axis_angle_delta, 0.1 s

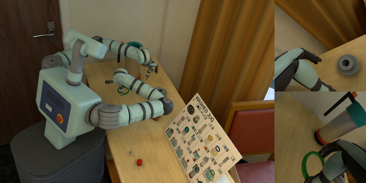R 441 10 107, 6 -4 -100, 83 56 3, 63, tips 12 -2 104, 18 74 105, 3 73 105. L 616 -49 165, 0 0 -100, -100 -5 0, 76, tips 13 6 104, 18 -81 107, 4 -85 105. Base. Camera -499 -942 1290, 56 50 -67, 71 -70 7

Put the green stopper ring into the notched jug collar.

right position: 0.0 0.0 0.0; rotation: 0.34 0.94 0.06 0.1; gripper: 4.8; thumb: 0.0 1.3 0.1; index: -0.1 -0.9 0.0; middle: 0.0 -0.6 0.0
left position: 1.0 -0.4 1.1; rotation: 0.01 0.02 1.00 3.5; thumb: 0.0 0.0 0.0; index: 0.0 -0.3 -0.2; middle: 0.0 0.0 0.0
base: 0.0 0.0 0.0
